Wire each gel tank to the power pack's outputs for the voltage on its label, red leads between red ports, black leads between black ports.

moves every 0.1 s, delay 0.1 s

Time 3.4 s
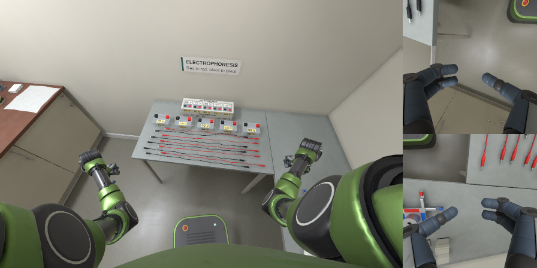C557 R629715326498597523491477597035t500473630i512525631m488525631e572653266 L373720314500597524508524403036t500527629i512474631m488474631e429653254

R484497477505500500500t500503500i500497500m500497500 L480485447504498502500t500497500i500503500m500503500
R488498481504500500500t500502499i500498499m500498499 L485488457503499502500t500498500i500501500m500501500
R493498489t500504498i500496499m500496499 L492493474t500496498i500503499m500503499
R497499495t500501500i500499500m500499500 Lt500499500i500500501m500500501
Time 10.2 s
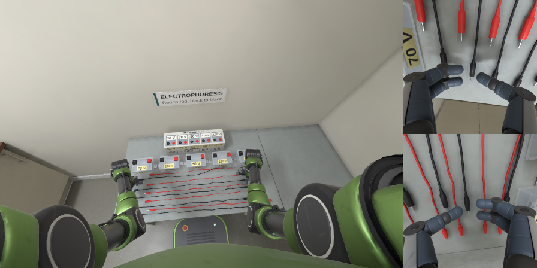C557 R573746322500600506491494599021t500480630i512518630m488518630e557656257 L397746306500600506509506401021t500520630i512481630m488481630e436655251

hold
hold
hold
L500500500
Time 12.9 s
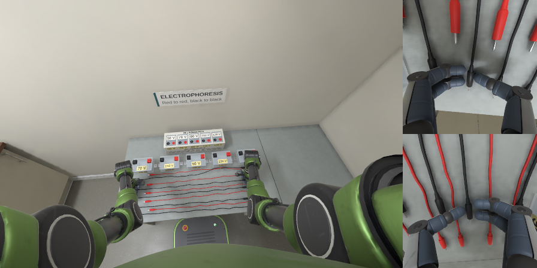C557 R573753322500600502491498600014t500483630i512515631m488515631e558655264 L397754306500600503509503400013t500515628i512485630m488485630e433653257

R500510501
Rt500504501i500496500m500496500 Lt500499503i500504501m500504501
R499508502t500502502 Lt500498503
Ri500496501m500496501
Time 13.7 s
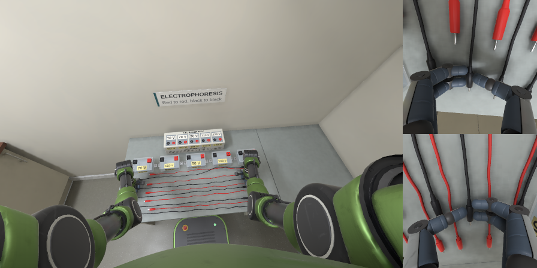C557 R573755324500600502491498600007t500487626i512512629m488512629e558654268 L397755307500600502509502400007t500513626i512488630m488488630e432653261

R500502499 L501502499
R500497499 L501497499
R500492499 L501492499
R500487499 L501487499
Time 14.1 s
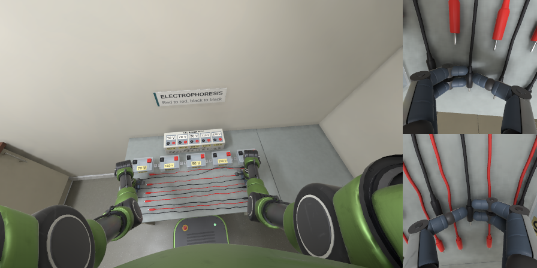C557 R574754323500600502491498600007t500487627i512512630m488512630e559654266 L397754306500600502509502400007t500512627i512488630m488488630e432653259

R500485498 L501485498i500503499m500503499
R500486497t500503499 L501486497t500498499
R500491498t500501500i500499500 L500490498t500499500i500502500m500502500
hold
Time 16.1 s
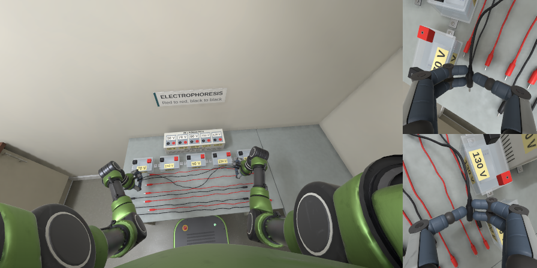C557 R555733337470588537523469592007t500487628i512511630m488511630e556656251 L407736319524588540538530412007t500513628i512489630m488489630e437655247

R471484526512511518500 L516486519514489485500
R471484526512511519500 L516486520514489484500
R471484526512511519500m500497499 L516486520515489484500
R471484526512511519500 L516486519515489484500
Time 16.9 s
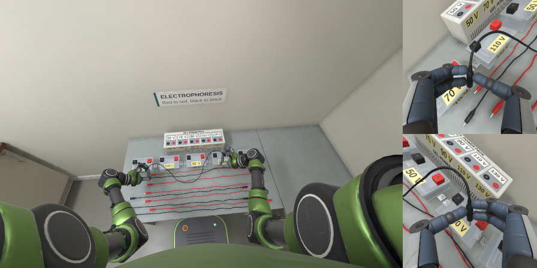C557 R535721356453556568560464571006t500487628i512511630m488511630e556656250 L418726333536558573570535438007t500513628i512489630m488489630e439656244

R470483527512511519500 L517485519514489484500t500496498
R469482527512511518500 L517484519515489485500t500497498m500501500
R469481527511511518500 L517485519515489484500
R468480527511512518500 L517485518514489484500i500502499m500502500
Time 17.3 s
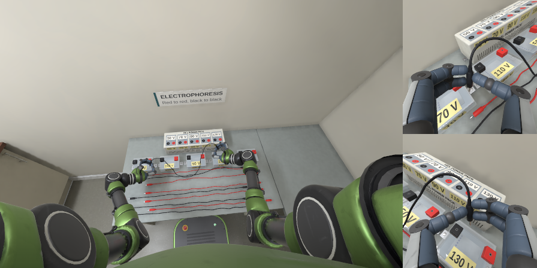C557 R525715366454536581576470557006t500487628i512511630m488511630e556656251 L424721341534539586583530453007t500512627i512489630m488488630e440656242

R469480527511512518500 L517485518514489484500t500497499m500503499
R468480527512512518500 L517484518514489484500
R468479527511512518500 L518483519514488484500
R469478527511511517500 L518483519514489485500t500497498i500503498m500503498
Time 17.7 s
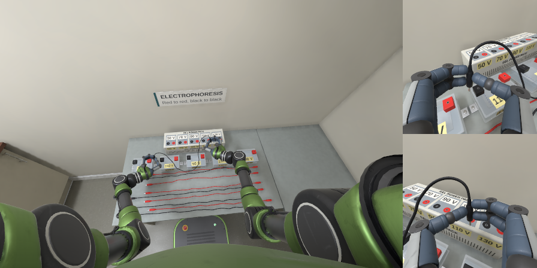C557 R514708376460516590589481542006t500488628i512511630m488511630e555656255 L430715348528518594593519469006t500512628i512489630m488488631e441656242

R474481523508510515500 L515485516512490487500
R480485518506508511500t500503499i500498499 L511488512509492490500t500496498m500504498
R488491510503505507500t500502499m500498499 L506493507505495493500t500497499i500503499m500503499
Lt500498499i500502499m500502499
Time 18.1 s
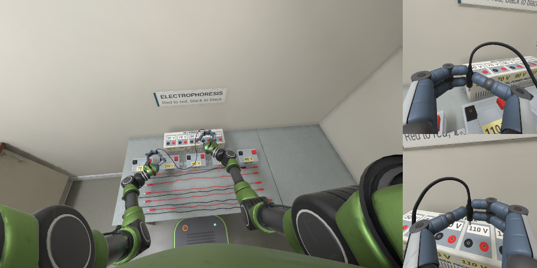C557 R506701384470502595595493530006t500487628i512511630m488511630e552655262 L434710353518502598598508482006t500512627i512489630m488488631e442656242

hold
hold
R500499499 L501499499
L501499499
hold
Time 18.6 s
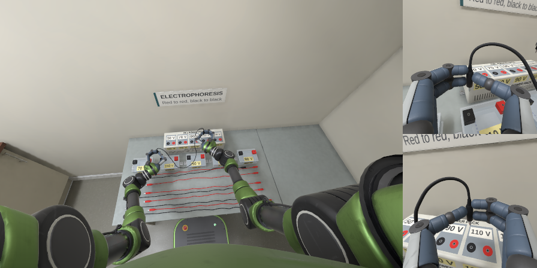C557 R505701385471501596595494529006t500487628i512511630m488511630e552655264 L435710354517501599598506483006t500512627i512489630m488488631e442656242

hold
R500498499
hold
R500498499
hold
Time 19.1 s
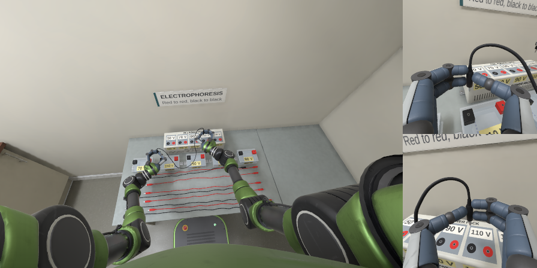C557 R504700385471501596595494529006t500487628i512511630m488511630e552655264 L435710354517501599598506483006t500512627i512489630m488488631e442656242

hold
R500501499 L500502499
R501508499e500508501 L500508499e499509502
R501517499e500517502 L500517499e499517502
R501526499e499524503 L501526499e499524503
R500529499e499525504 L501529499e498526504
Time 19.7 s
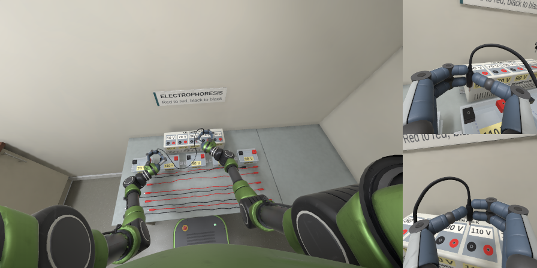C557 R505701385471501596595494529006t500487628i512511630m488511630e552655264 L435710354517501599598506483006t500512627i512489630m488488631e442656243

R500528499e499525504 L501528499e498526504
R500526499e499525502 L500526499e499526502
R500521499e500526498 L500521499e501526498
R501513499e501521497 Le502521496
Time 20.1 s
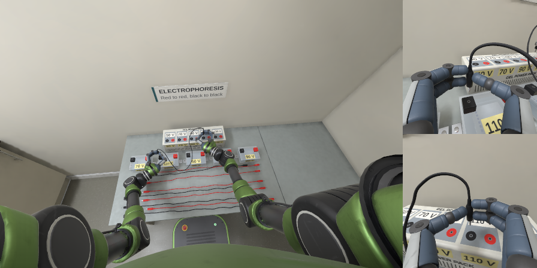C557 R504702385471500596595494529006t500487628i512511630m488511630e552654265 L435712354517501598598506483006t500512627i512489630m488488631e441656243

hold
hold
hold
hold
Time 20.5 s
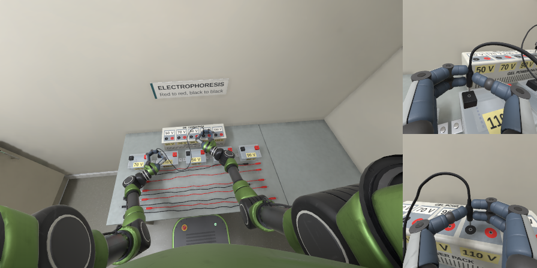C557 R505700385471500596595494529006t500487628i512511630m488511630e552655263 L435710354517501598598506483006t500512627i512489630m488488631e442656242

hold
R500503498501500500500 L500504498501500500500
R501506498502500499500 L501507497502500501500
R501508498 L501509497
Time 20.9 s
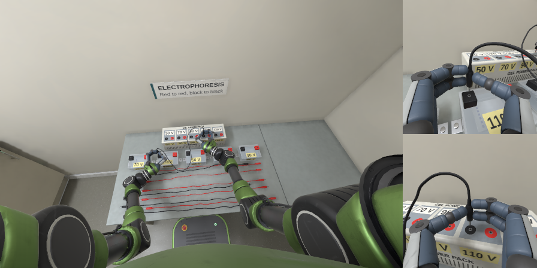C557 R505701385471500596595494529006t500487628i512511630m488511630e552655264 L435710354517501598598506483006t500512627i512489630m488488631e442656242

R501507499 L500508498
R501505499501500500500 L500505499i500501500m500503498
hold
hold
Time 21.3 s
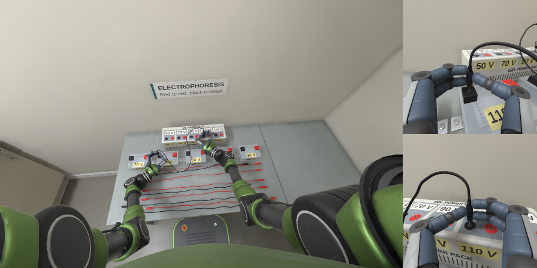C557 R505703384471499596595493529006t500487628i512511630m488511630e551654266 L435713353517499598598508483006t500512627i512489630m488488631e441656244

L501500499
hold
R500500499
hold
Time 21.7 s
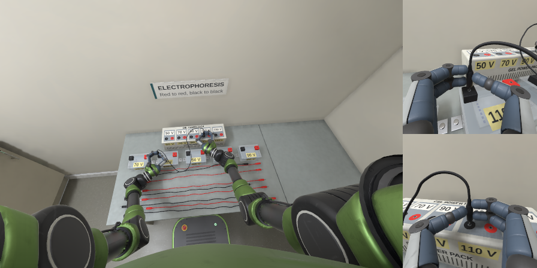C557 R505703385471498596595493529006t500487628i512511630m488511630e551654266 L435713353517499598598508483006t500512627i512489631m488488630e440656245

hold
R500501499t500505497i500496498m500496498 L500501499t500495497i500504498m500505497
R500502498t500509494i500493496m500493496 L500503499t500491495i500507497m500508496
R501505498t500511493i500491495m500491495 L500505499t500490494i500509496m500510495
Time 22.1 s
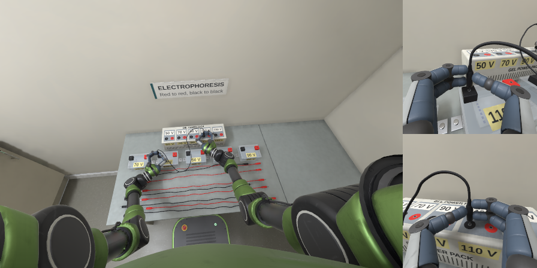C557 R505704385471498596595493529006t500487628i512511630m488511630e551654266 L435713353517499598598508483006t500512627i512489631m488488630e440656245

R501507498t500510494 L500508499t500489493i500510495m500511494
R501509499t500511494i500490495m500490495 L500509499t500488492i500511493m500512493
R501511499t500512493i500489494m500489494 L500510499t500487491i500512493m500513492
R501512499t500513491i500488493m500488493 L501511499
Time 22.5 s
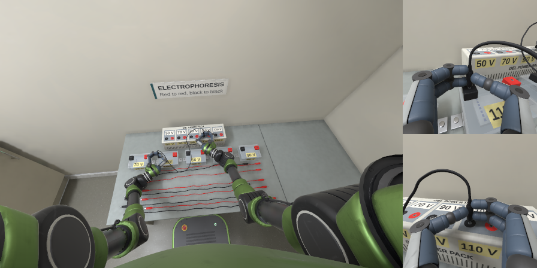C557 R505705385470498596595493529004t500489627i512510630m488510630e551654269 L434715354517499598598508483003t500510626i512489630m488489630e439656247

R501512499t500513492 L501512499t500488492
Rt500512492 L501509499
R501511498t500512492
hold
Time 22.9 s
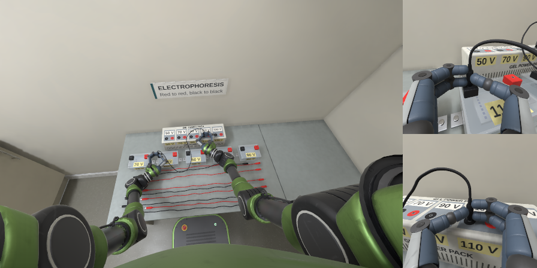C557 R504706386470497595595493529003t500490626i512511630m488510630e550653272 L434717355517498598598508483002t500509625i512489631m488490630e437655251

hold
hold
R500505499 L501505500
R500498500t500509494i500491495m500491495 L501502500t500491495i500510494m500509495
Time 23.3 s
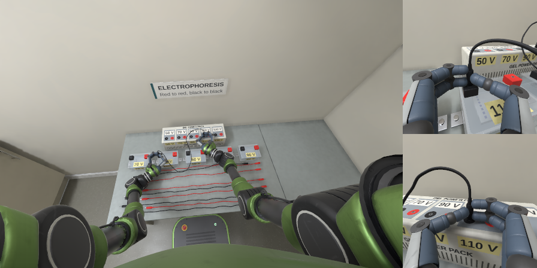C557 R504707386470498596595493529003t500490626i512511630m488510630e550653272 L434717355517498598598508483002t500509625i512489631m488490630e437655251

Rt500503499i500497499m500497499 L501501499t500497498i500504498m500503498
Rt500499500i500501500m500501500 Lt500501500i500499500m500499500
Rt500497501i500502500m500502500 Lt500502500i500498500m500498500
Rt500496500i500503499m500503499 Lt500503500i500497500m500497500
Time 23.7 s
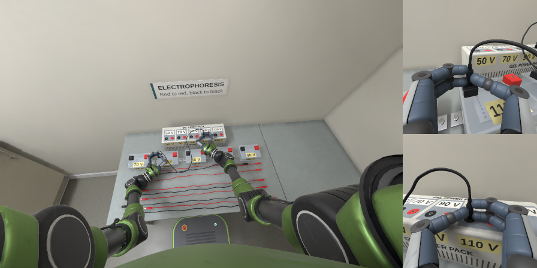C557 R505707385471499596595493529004t500490626i512512631m488511630e551654269 L434716354517499598598508483004t500510626i512488631m488489630e439655248

Ri500503499 Lt500503500i500497500m500497500
R501498499m500502500 Lt500503500
Ri500502500m500503500
Rt500498502m500503501 Lt500499500m500498500
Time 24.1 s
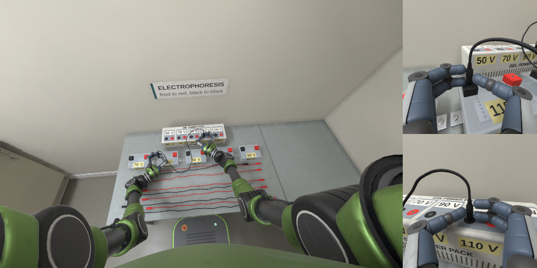C557 R505707384471499596595493529011t500486626i512515630m488513630e551654269 L435717353517499598598507483010t500513626i512485631m488486630e439655248

Ri500501501 Lt500499500
Rt500497503
Lm500499500
hold
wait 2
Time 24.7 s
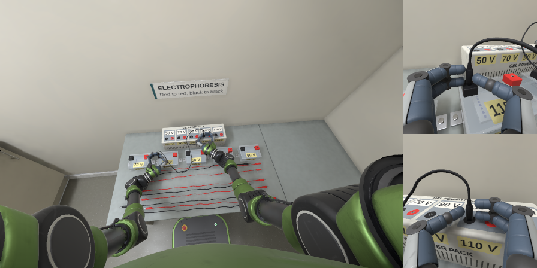C557 R505706384471498596595493529016t500483629i512516631m488516630e551654268 L435717353517499599598507483011t500513626i512484631m488484630e439655248

hold
R500500499
R500501499 Lm500501500
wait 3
R502497495 L500498496
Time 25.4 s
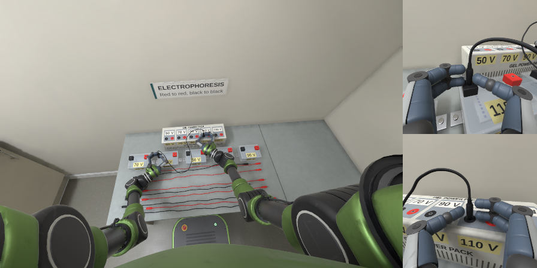C557 R505707384471499596595493529016t500483629i512516631m488516630e551654269 L435717353517499599598507483011t500513626i512484631m488485630e439655248

R503496491 L499497491m500501500
R505494486 L498494485
R505492483t500498500i500502500m500503500 L497491482t500502501i500498499m500499500
R504487485 L497484485t500504502m500498500
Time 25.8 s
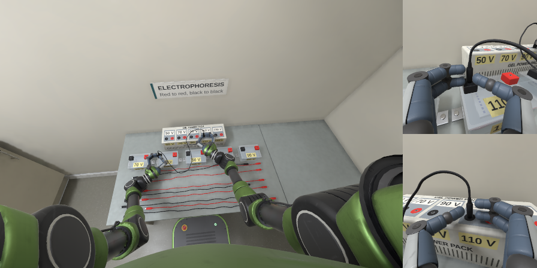C557 R506706381471499596595493529016t500483629i512516631m488516630e552654265 L434716350517499598598507483011t500513626i512484631m488486630e440656245

R502483489t500498500i500502500m500502500 L497478490501500499500t500504503
R501480494500499500500 L498473494t500503503
R501478496 L498470495t500502502
R502473495 L499462493
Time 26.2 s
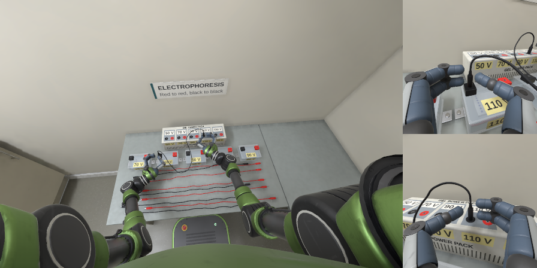C557 R506700378470499595595493530020t500481630i512518631m488518630e553656258 L433709347517499598598507483016t500517629i512483630m488484630e444656239

R505468491 L499456489500501501500
R514468483499498496500 L499458484497503505500
R526474476497495491500t500496500i500504500m500504500 L498468479494505510500i500501500
R536488471495493485500t500488500i500513500m500512500 L496485478491507515500
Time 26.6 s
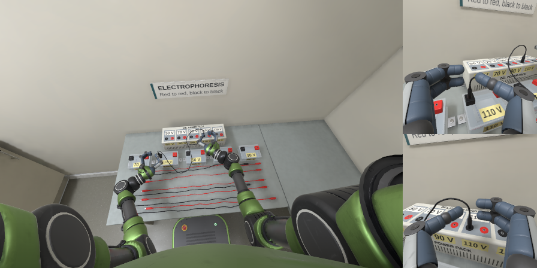C557 R509690375469500595595491531020t500481630i512518631m488518630e555656250 L433695343519501598598509481017t500517629i512483630m488484630e450656230

R542501470493492481500t500484504i500516504m500516504 L494499479489508518500
R543510470492491479500 L493508481488509519500
R543512471492491478500i500508503 L493511482488509519500
R542513472491490478500 L493511482488509518500
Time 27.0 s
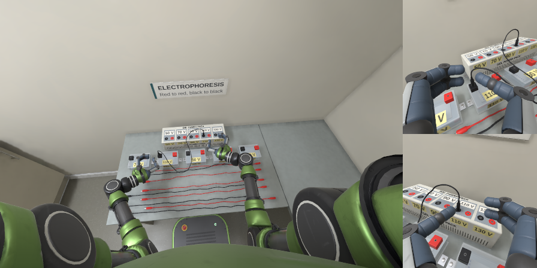C557 R522690365461515591587474542050t500466633i512533634m488533634e555656239 L431695337526518595592526469017t500517629i512483630m488484630e454655227

R542513471491491478500 L494510481487509518500
R543513471490491479500 L494510480487509518500
R542513471491491479500 L494510480487510519500
R542513472491491479500 L493510481487510519500
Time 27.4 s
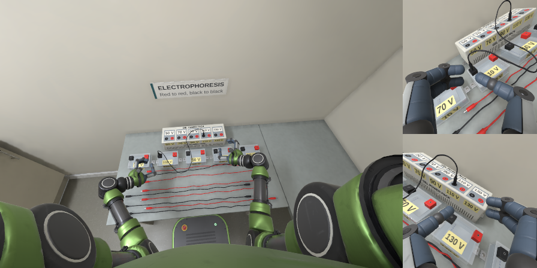C557 R537696355458535584573459554053t500464634i512535635m488534634e552656235 L429699330530538587581539455017t500517629i512483630m488484630e454655227

R541512472491491479500 L493509482487510519500
R541512472490491479500 L494509482488509518500
R541512472490490478500 L494509481488509518500
R541512473490490478500 L494510481488509518500
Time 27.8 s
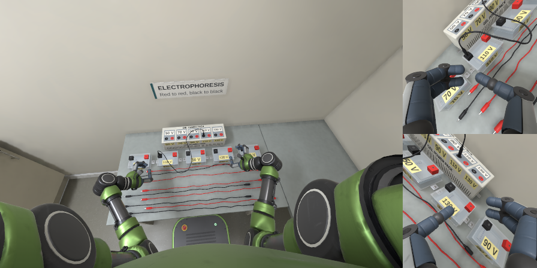C557 R551700345461554574556450566053t500464634i512535635m488534634e550655235 L426703324529557577565547441017t500517629i512483630m488484630e454655226

R540512473490490478500 L494510481487509518500
R540512474490490479500 L494510481487509518500
R540512474490490479500 L494510482487509518500
R540513476490490479500 L494510482487509518500
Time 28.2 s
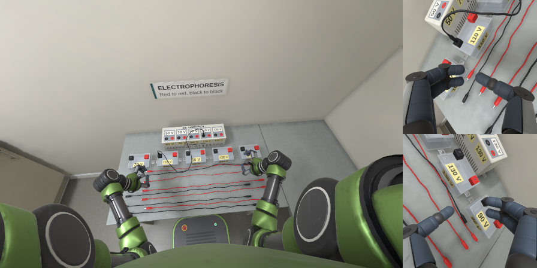C557 R565705336469571563534446577053t500464634i512535635m488534634e550656237 L424707317523573565548549427017t500517629i512483630m488484630e454655225

R539515478489491479500 L494511482488509519500
R539518482489490479500 L494512483488509519500
R539520484488490480500 L494515485487509518500
R539522487486490481500 L493518489487509517500
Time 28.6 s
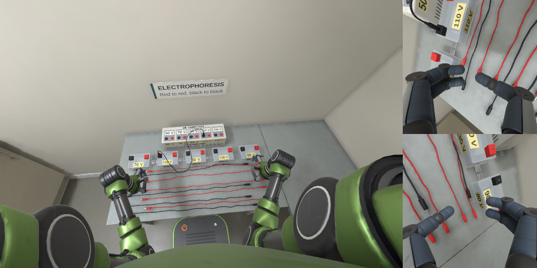C557 R579711329481584551513451586053t500464634i512535635m488534634e551656239 L422711311512585551529547416017t500517629i512483630m488484630e453655223

R537524490485491483500 L493523494487509516500
R532527496483492486500 L493528500486508514500
R525530501482493489500 L495532505485507510500
R514530505483496492500 L496531508486504506500
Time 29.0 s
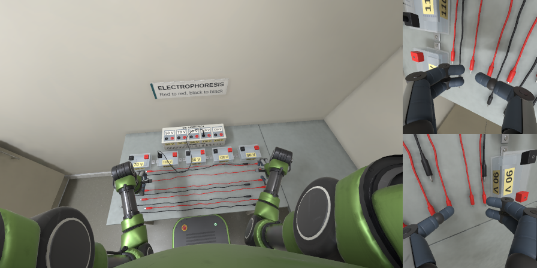C557 R591720325494594533495466594053t500464634i512535635m488534634e554656245 L419720309500593536512536408017t500517629i512483630m488484630e450655225

R506526507487498495500 L498527509488502502500
R500517505492499498500 L499517507
R499508502 L500508502496500500500
hold
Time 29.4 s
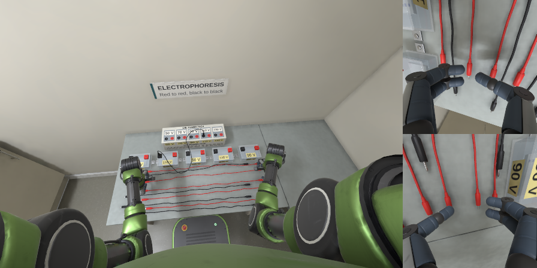C557 R594728326498598519491481598053t500464634i512535635m488534634e559656254 L418728311498597524509524403017t500517629i512483630m488484630e446656234

hold
R500499499
hold
hold
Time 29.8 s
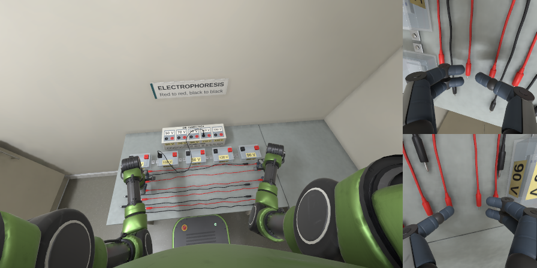C557 R594728327498598519491481598053t500464634i512535635m488534634e559656256 L418729312498597523509523403017t500517629i512483630m488484630e445656235

hold
hold
hold
R499506502497500499500i500499500 L498508504497500499500
R498512505493500499500t500501499i500499499m500500499 L497515508494499499500t500498500i500501500m500501500
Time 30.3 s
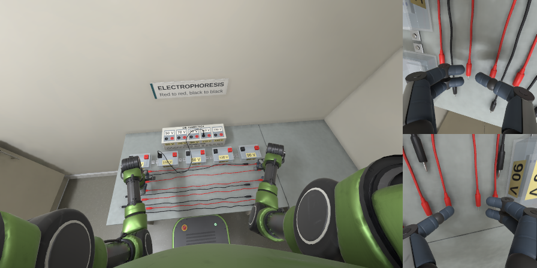C557 R594728327498598519491481598053t500464634i512535635m488534634e559656256 L418729312498597523509523403017t500517629i512483630m488484630e445656235

R497516507491500499500 L496519510492499499500t500499500i500502500
R498515506492500499500 L498518507492499499500t500498500i500501500
R499513503493500500500t500500499 L499516503493499499500t500501500m500499500
R500511500494500500500 L500514500494499499500t500500501m500501500
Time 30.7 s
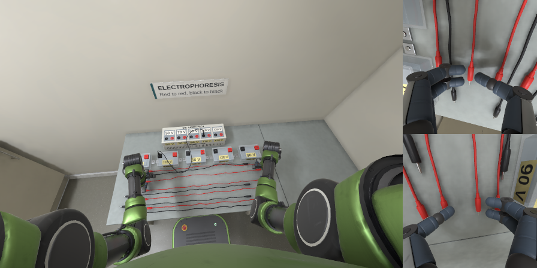C557 R593733329499599510491490599052t500465633i512534634m488534634e561655262 L417734314499599516510516402015t500516629i512485630m488484630e443656243

R500509498495500500500 L500513498495499500500
R500508498495500499500t500504497i500496497m500496497 L500511498495499500500
R499506499t500512497i500488497m500488497 L500509499
R499504500
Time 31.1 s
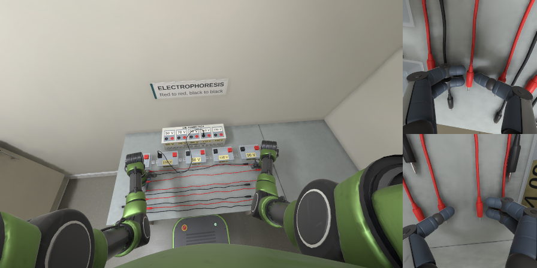C557 R593737329499600504491496599051t500466632i512533633m488534633e562654268 L417738314499600509511509401012t500514628i512485630m488485630e441656248

R499502501t500511499i500491499m500490499 Lt500503503
Lt500504504
Rt500502499i500497499m500498499 Lt500505505
Rt500504498i500495498m500496498 Li500500501
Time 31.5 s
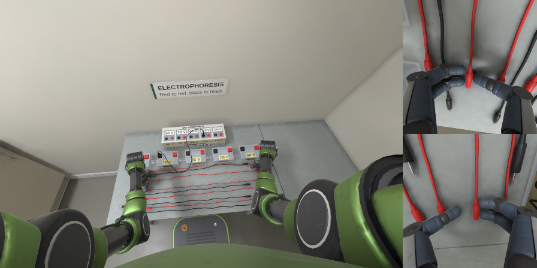C557 R593738329500600502491498600026t500478629i512522631m488522631e563653270 L417739314499600507511507401011t500513626i512485630m488485630e440655250

Rt500504498m500496499 Lt500503503i500501500
Ri500496499 Lt500500501i500502499m500502499
Rt500501502i500498501m500498501 Lt500499501i500503499m500503499
Rt500498502i500501501m500501501
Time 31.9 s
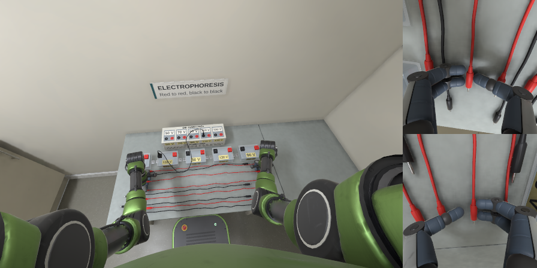C557 R593738329500600502491498600019t500482627i512518629m488518629e563653270 L417739314499600507511507401011t500514626i512485630m488485630e440655250

Rt500500501i500500501m500499501
Rt500502501i500498501m500497501 Lt500500502m500502500
Rt500501500i500499500m500499500
Rt500503499i500497499m500498499 Lm500501500
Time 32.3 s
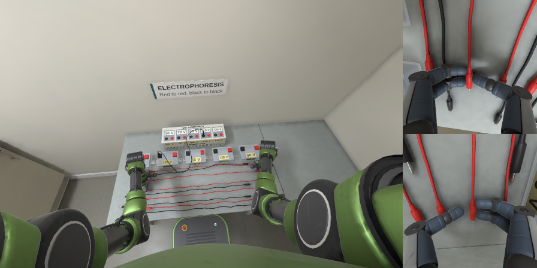C557 R593738329500600502491498600018t500482629i512517630m488518631e563653269 L417739314499600507512507401008t500512625i512487629m488487629e440655250

Rt500501500i500499500m500499500 Lt500501502
Rt500503498i500498499m500497499
R499500501t500500501i500499501m500499501 Lt500502503i500500501m500500501
R499501501
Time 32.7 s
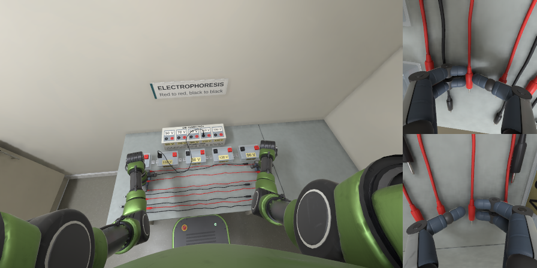C557 R593738329500600502491498600014t500484629i512515630m488516630e563653269 L417739315499600507511507401007t500512625i512487629m488487629e440655250

R499504501
R500507500
R500508500 Lt500503503
Rt500503502i500496500m500495500 Lt500502503
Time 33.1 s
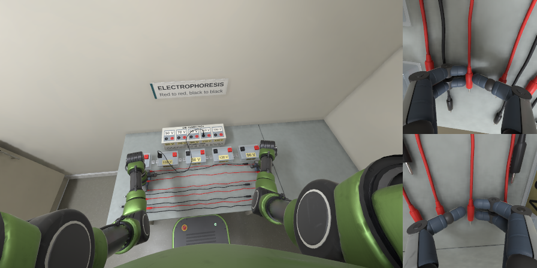C557 R593738330500600502491498600013t500485628i512515631m488515631e563653270 L417739315499600507511507401007t500512625i512487629m488487629e441655250

Rt500503502i500495500 Lt500500502i500502500m500502500
Rm500495500
Rt500498502i500500501m500499500
Rt500500501i500499499m500499499
